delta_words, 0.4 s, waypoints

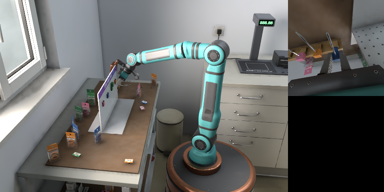R -193 856 1758, -55 83 8, -14 0 -99, 21. Camera 1768, -1 48 88, 100 1 0

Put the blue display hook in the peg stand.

R right 40 up 84 near 25 tipnear 3 cw 10 close 20
